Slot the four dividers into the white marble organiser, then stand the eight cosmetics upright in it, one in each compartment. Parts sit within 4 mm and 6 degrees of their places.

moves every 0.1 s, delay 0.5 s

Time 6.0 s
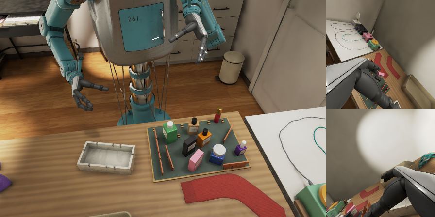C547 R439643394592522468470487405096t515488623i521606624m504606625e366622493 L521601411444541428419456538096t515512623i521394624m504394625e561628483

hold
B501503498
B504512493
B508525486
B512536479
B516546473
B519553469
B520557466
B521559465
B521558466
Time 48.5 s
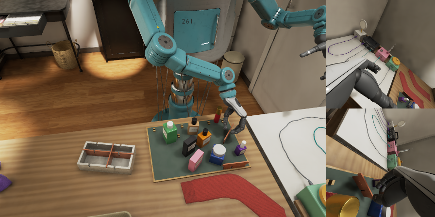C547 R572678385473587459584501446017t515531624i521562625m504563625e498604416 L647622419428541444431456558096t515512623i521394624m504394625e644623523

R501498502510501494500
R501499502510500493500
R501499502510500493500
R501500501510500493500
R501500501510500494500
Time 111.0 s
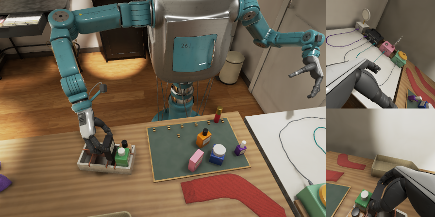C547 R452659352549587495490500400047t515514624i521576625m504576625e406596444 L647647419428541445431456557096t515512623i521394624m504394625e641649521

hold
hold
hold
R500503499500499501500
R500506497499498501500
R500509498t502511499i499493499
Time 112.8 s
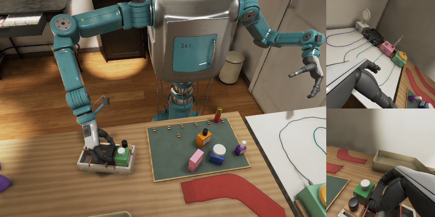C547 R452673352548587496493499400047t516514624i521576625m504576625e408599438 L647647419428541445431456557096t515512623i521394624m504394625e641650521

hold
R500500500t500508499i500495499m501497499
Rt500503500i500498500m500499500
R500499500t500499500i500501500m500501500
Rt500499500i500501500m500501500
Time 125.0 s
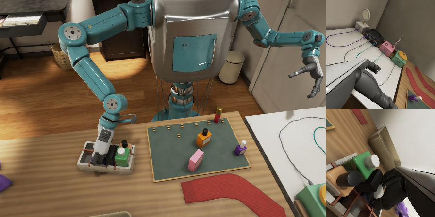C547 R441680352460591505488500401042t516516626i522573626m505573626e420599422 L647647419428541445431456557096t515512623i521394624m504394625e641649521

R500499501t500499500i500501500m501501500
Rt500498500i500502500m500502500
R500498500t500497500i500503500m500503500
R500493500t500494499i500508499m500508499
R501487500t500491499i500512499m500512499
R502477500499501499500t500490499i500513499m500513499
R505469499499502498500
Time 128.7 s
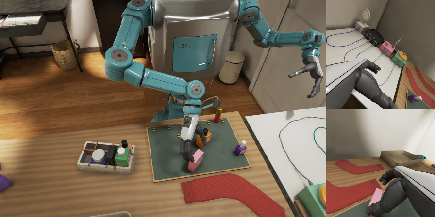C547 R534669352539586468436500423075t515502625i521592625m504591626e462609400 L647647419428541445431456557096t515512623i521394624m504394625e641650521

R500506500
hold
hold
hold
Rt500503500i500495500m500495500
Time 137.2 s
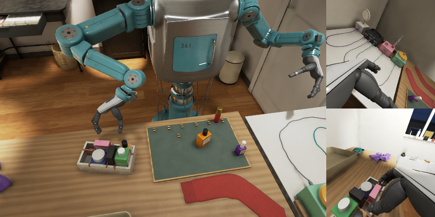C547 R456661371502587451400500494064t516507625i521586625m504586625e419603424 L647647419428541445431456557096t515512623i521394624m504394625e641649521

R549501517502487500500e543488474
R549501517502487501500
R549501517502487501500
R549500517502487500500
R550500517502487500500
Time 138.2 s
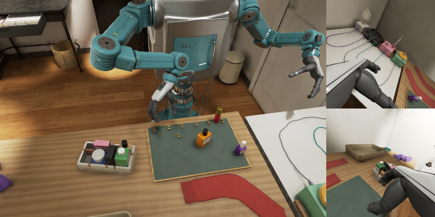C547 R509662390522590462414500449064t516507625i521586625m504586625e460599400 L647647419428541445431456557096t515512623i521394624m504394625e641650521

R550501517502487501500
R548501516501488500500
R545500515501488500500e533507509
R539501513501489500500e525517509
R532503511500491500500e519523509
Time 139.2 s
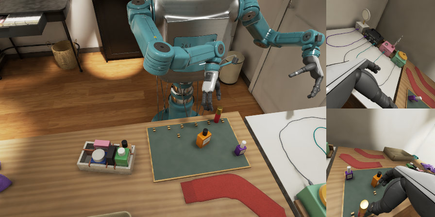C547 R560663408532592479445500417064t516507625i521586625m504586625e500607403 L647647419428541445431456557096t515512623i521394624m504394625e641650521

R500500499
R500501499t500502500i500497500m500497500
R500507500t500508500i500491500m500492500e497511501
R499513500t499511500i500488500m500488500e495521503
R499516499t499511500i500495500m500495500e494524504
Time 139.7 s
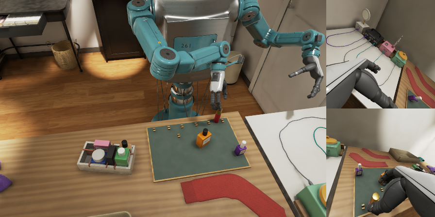C547 R565665410533592480449500414064t516507625i521586625m504586625e502611405 L647647419428541445431456557096t515512623i521394624m504394625e641650521

R500516499500500499500t500503500i500495500m500495500e494523505
R500514500t500503500e496519505
R500510500t500501500i500498500m500499500e497513504
R500506500t501508498i500495499m500497499e499507502
Rt500501500i500499500m500499500
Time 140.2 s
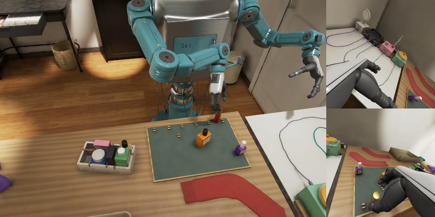C547 R565668410533592480449500414046t515515625i521576625m504577625e501618406 L647647419428541445431456557096t515512623i521394624m504394625e641650521

Ri500501500
hold
Rt501508500i500496500m500495500
Ri501496501m500496501
Rt501509500i501496501m500496501
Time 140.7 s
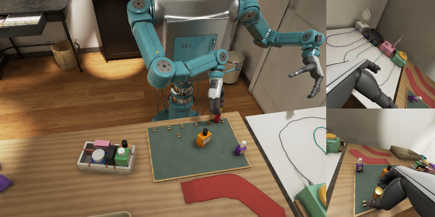C547 R565674410533592480449500414034t516523624i521571625m504573625e499624407 L647647419428541445431456557096t515512623i521394624m504394625e641650521

Rt501507500i500496501m500495501
Rt500504500i500495500m500495500
Ri499494499m500494499
Rt500503500i499495499m500493498
Rt500505499i499493499
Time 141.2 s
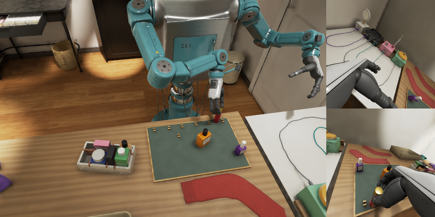C547 R565674410534592480449500414026t516528624i522569626m504569626e499624407 L647647419428541445431456557096t515512623i521394624m504394625e641650521

Rt499507498i500493498
Ri500492498
Rt499508498
Rt499511498i500492498
hold
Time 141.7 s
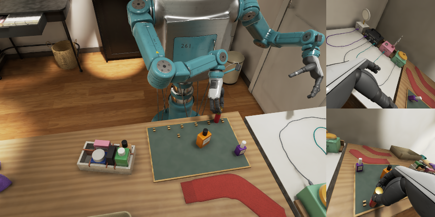C547 R565674410534592480449500414019t517530625i521563626m504563626e499624407 L647647419428541445431456557096t515512623i521394624m504394625e641650521

R499499500
R498493499500501500500
R495486496500502500500
R488481492500506500500e495481492
R479480487500510500500e492470488
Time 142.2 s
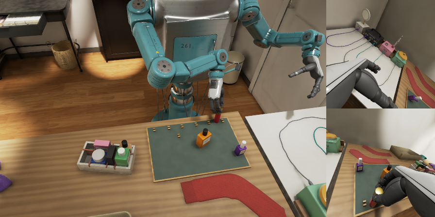C547 R565674410534592480449500414017t515530625i522561626m504563626e499624407 L647647419428541445431456557096t515512623i521394624m504394625e641650521

R471482482500514501500e486467487
R464485478500516501500e480470488
R461487477500518500500e476472490
R460489477500518500500e476471492
R460489477500518501500e477466494
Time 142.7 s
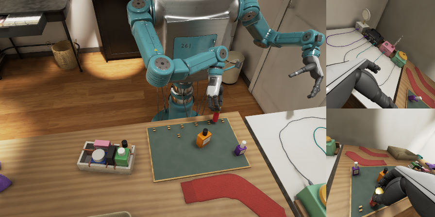C547 R560666406532592478442501419017t515530625i522560626m504563626e497616404 L647647419428541445431456557096t515512623i521394624m504394625e641650521

R459489478501519501500e477461496
R459489479501519500500e479459500
R459489480500519500500e480459503
R458488481500518501500e479462505
R458489481500518501500e481465507
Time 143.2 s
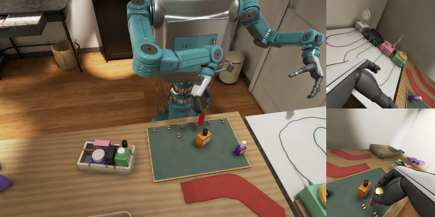C547 R537659393522592468417500444017t515530625i522560626m504563626e485600399 L647647419428541445431456557096t515512623i521394624m504394625e641650521

R458489482500519500500e476474506
R458488483500519500500
R457489483500518501500
R457489483500518501500
R458489485500518500500
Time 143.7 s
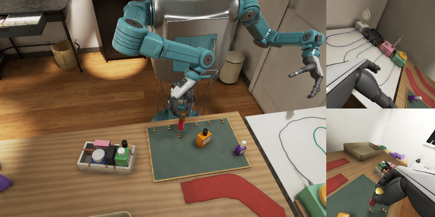C547 R516654383511592463404500472017t515530625i522560626m504563626e473579400 L647647419428541445431456557096t515512623i521394624m504394625e641650521

R457489486500518500500
R456489486500519501500
R456489486500519501500
R457489488500518500500
R457490488500518500500e479498510
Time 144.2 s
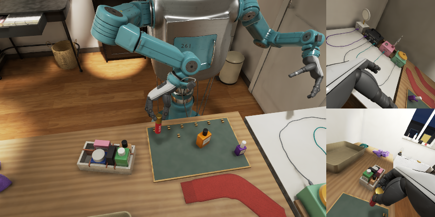C547 R493648374499592462400501506017t515530625i522560626m504563626e457575404 L647647419428541445431456557096t515512623i521394624m504394625e641650521

R457493489500517501500e483498509
R461497491500516501500
R469506493500513500500
R477513495499509500500
R487514497499505501500
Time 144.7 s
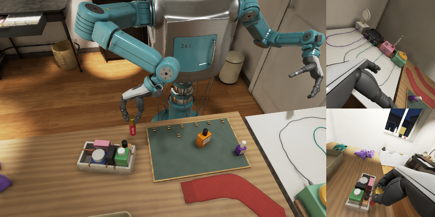C547 R469642367486593465408501539017t515530625i522560626m504563626e443575409 L647647419428541445431456557096t515512623i521394624m504394625e641650521

R496511499
R500506500
R500503500500500500500
hold
hold
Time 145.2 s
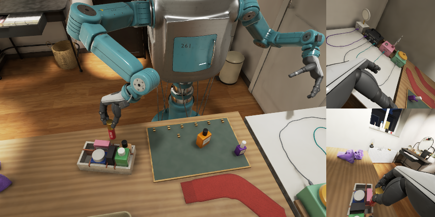C547 R454645364478592468418500557017t515530625i522560626m504563626e438578411 L647647419428541445431456557096t515512623i521394624m504394625e641650521

hold
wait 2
R500507500500501498500
R499513501499502496500
R498516501499503496500
R499516501499502496500
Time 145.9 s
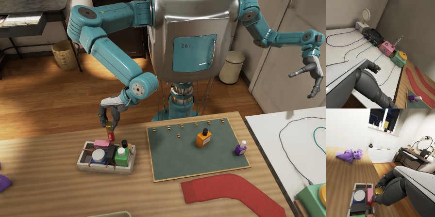C547 R453647364478592468418500558017t515530625i522560626m504563626e439579410 L647647419428541445431456557096t515512623i521394624m504394625e641650521

R500519500
R500520500
R499520500
R500517500
R500514500
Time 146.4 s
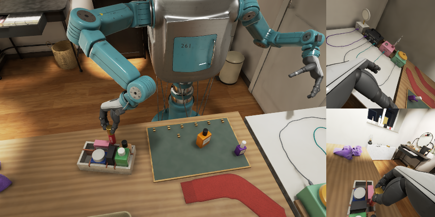C547 R453654364482593468420506560017t515530625i522560626m504563626e437582410 L647647419428541445431456557096t515512623i521394624m504394625e641650521

R500512500
R500513500
R500515500
R500515500
R500514500
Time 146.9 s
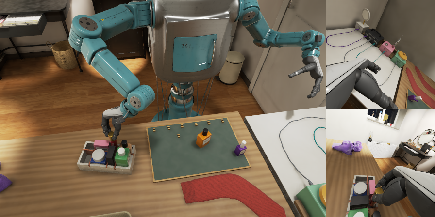C547 R453664364483593468421506560017t515530625i522560626m504563626e438587409 L647647419428541445431456557096t515512623i521394624m504394625e641650521

R500512500
R500510500
R500507500
R500504500
hold
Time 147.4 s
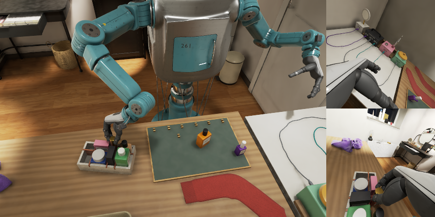C547 R453671364483593468420506560017t515530625i522560626m504563626e439590408 L647647419428541445431456557096t515512623i521394624m504394625e641650521

hold
Rt500502499i499500500m500498499
Rt499500500i500499500m500499500
R500500500t500499500i500501500m500501500
Rt500499500i500501500m500502500
Rt500499500i500503500m500503500
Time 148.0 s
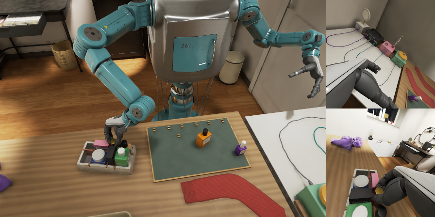C547 R453674364483593468420506560018t515529625i522561626m503563626e440592407 L647647419428541445431456557096t515512623i521394624m504394625e641650521

R500499500t500498500i500503500m500503500
R500493500t500495499i500506499m500505499
R501486500t501497499m501503499
R506477500500498500500t501499499i499503500m501501500e499486502
R513472501500494500500e501481502
R524475501500489501500t500501500m500499500
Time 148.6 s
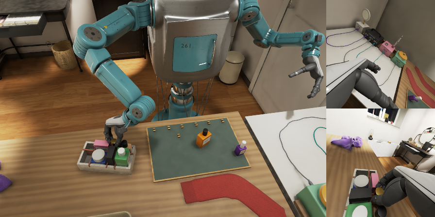C547 R453673364483593468420506560024t514526626i522564626m503567626e440592407 L647647419428541445431456557096t515512623i521394624m504394625e641650521

R533483501500485501500
R538492501499482501500
R539498501499482501500
R539501501499482501500
R539502501499482501500
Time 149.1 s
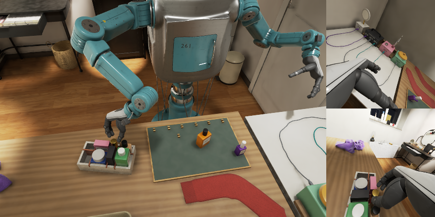C547 R461662364486593466414506551029t515525625i521568626m504569626e441585408 L647647419428541445431456557096t515512623i521394624m504394625e641650521

R539502501498481501500
R539502501498482500500
R539502501499482500500
R539501501499482500500e524497495
R538501501499482500500e524497496
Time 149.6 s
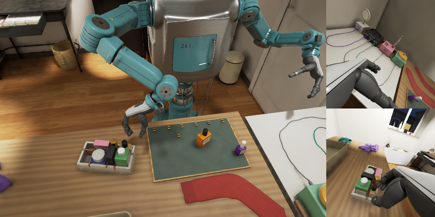C547 R480661365495592461403505522028t515525625i521568626m504568625e451583404 L647647419428541445431456557096t515512623i521394624m504394625e641650521

R538501501498481500500e522498497
R538501501498481500500
R538502501499482500500
R539502500499482500500
R539501500498482499500
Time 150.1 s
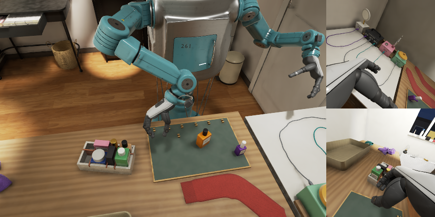C547 R501661365508591459401504489028t515525625i521568626m504568625e463582401 L647647419428541445431456557096t515512623i521394624m504394625e641650521

R538501500498482499500
R538501500498482499500e512512498
R539501500499481500500e507521497
R538502500499481500500e508517498
R538501500498482499500
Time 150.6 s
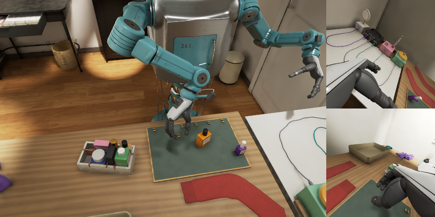C547 R523662365522590462410503456028t515525625i521568626m504568625e474583400 L647647419428541445431456557096t515512623i521394624m504394625e641650521

R539501500498482498500
R539501500498482498500
R539502500499482499500
R539502500499482499500
R539501500499481498500
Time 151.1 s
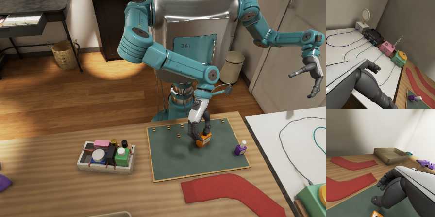C547 R544663366534589469430502429028t515525625i521568626m504568625e481589399 L647647419428541445431456557096t515512623i521394624m504394625e641650521

R537501500499482498500
R535502499499483499500
R531504499499486499500
R525506500499488498500
R517507500499492498500
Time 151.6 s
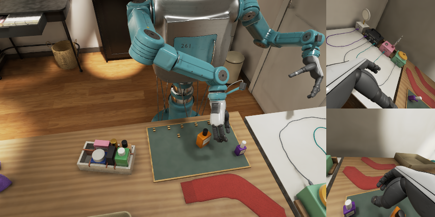C547 R567664366545587482461501408028t515525625i521568626m504568625e489591400 L647647419428541445431456557096t515512623i521394624m504394625e641650521

R510508500499495499500
R505506500e501509500
R502503500500499500500
hold
hold
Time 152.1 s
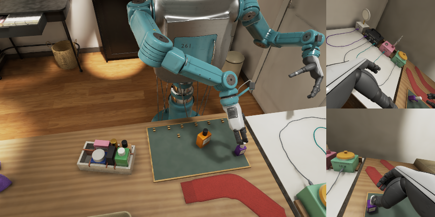C547 R580666367550586491481500402028t515525625i521568626m504568625e495595401 L647647419428541445431456557096t515512623i521394624m504394625e641650521

R499506500
R499513500
R499518500
R500518500e499517501
R500515500e498518501
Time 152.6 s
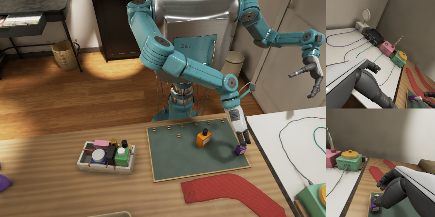C547 R582668367550586492484500401028t515525625i521568626m504568625e496597401 L647647419428541445431456557096t515512623i521394624m504394625e641650521

R499511500e497515501
R500506500
R500502500
hold
hold
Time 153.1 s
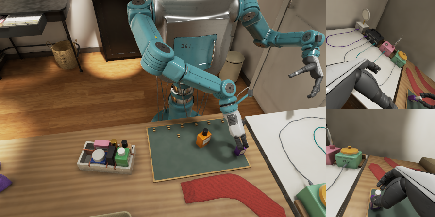C547 R582676366550586492483500401028t515525625i521568626m504568625e496604401 L647647419428541445431456557096t515512623i521394624m504394625e641650521

Rt501507500i500496500m500496500
Rt500506500i501496500
Rt500507500m500496501
Rt500507499i500496500m500496500
Rm500496500
Rt501504500i500496500m500495500
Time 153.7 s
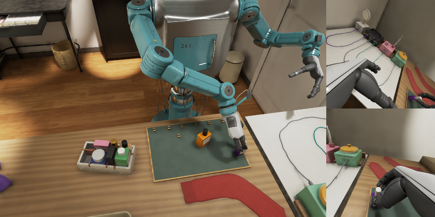C547 R581677367550586492483500401023t516528625i521566626m504566625e496607402 L647647419428541445431456557096t515512623i521394624m504394625e641650521

Rt501504500i500496500m500495500
Rt501507499m500495499
Rt500509498i499496500m500494498
Rt500510497m500493497
Rt500511497i499495499
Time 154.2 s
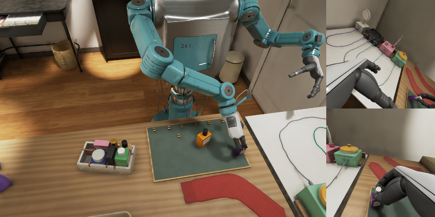C547 R581677367550586491483500401011t516535625i522561626m504560626e496607402 L647647419428541445431456557096t515512623i521394624m504394625e641650521

Rt499510497m500493497
R500499500
R500493500
R500485500
R499475500
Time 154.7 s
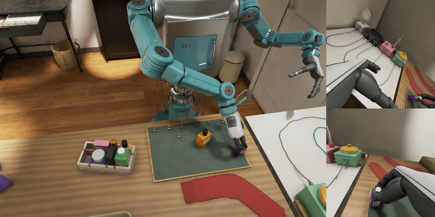C547 R581677367550586491483500401009t516536625i521561627m504559626e496606402 L647647419428541445431456557096t515512623i521394624m504394625e641650521

R497466500
R488461500500501499500
R476461500501502500500
R463469500501503500500
R454480501500503500500
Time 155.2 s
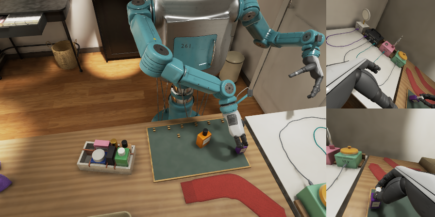C547 R581671366550586491483500401009t516536625i521561627m503558626e494603401 L647647419428541445431456557096t515512623i521394624m504394625e641650521

R449489501500504500500
R447494500500505500500e454488503
R446496500500505500500
R447496501501504501500
R447496500501504501500
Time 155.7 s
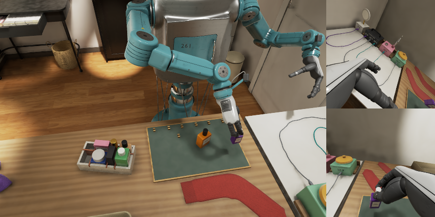C547 R566654367550586489479500402009t516536625i521561627m503558626e478590399 L647647419428541445431456557096t515512623i521394624m504394625e641650521

R447496500500504500500
R447495500500505500500
R447495501500505500500e455496523
R447496501500504500500e456498527
R447496501501504501500e456499531
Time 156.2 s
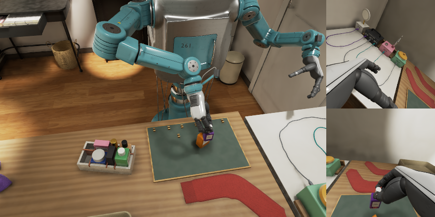C547 R538651367549586486471500404009t516536625i521561627m503558626e453586402 L647647419428541445431456557096t515512623i521394624m504394625e641649521

R446495500501505501500
R447495500500505500500
R447497501500504500500
R447495500500504500500
R447495500500505500500
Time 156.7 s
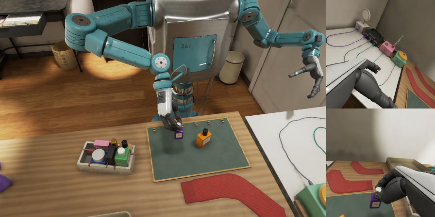C547 R506648367547586481463500407009t516536625i521561627m503558626e428586416 L647647419428541445431456557096t515512623i521394624m504394625e641650521

R447495500500505501500
R447495500500504501500
R447495501500504500500
R447496501500505500500
R447496500500505500500
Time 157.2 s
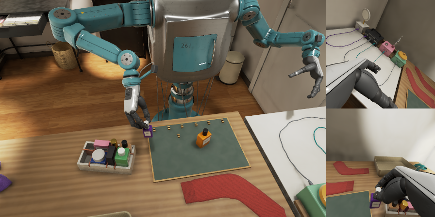C547 R481646367546586478456501410009t516536625i521561627m503558626e409591438 L647647419428541445431456557096t515512623i521394624m504394625e641649521

R447496500500505500500
R448498500500505501500e497514528
R451506501500504501500
R458514500500503500500
R471521500500503500500
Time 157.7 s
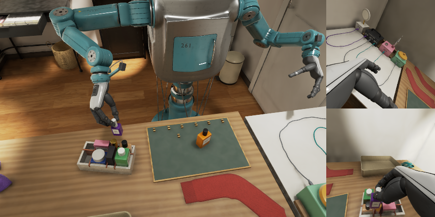C547 R452644367544586474449501414009t516536625i521561627m503558626e401600460 L647647419428541445431456557096t515512623i521394624m504394625e641649521

R484524500
R493519500
R498513500
R499507500
R500503500
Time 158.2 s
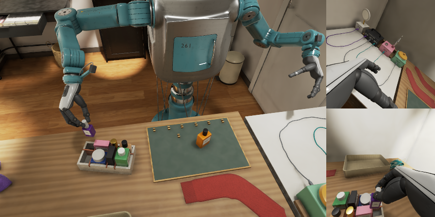C547 R429649367542586471443500418009t516536625i521561627m503558626e400605471 L647647419428541445431456557096t515512623i521394624m504394625e641650521

hold
hold
hold
hold
R500500500
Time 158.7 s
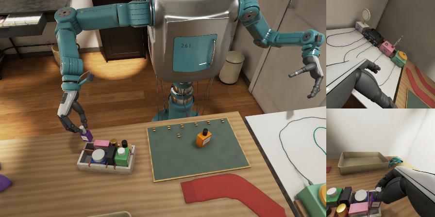C547 R427655367542586471442500418009t516536625i521561627m503558626e400605471 L647647419428541445431456557096t515512623i521394624m504394625e641649521

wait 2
R500508501499498502500
R501515501498495503500
R501518500497494504500
R500518500497495504500
R500516501498497502500
R500513500
R500511500
